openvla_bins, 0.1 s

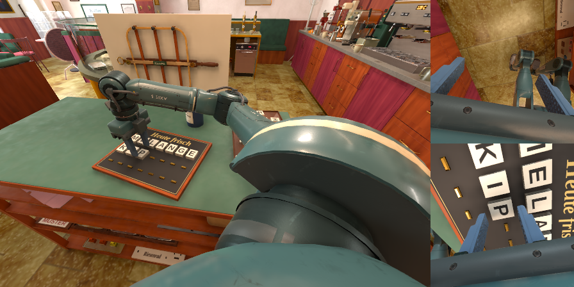R -252 13 545, 0 77 64, 36 -59 72, 46. L -430 305 -19, 0 77 64, 57 -53 63, 110. Base. Head -55 40. Camera 412, 0 -77 -64

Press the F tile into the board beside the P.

139 127 127 128 127 128 107 128 128 128 128 128 128 255 128 128 128 128 128
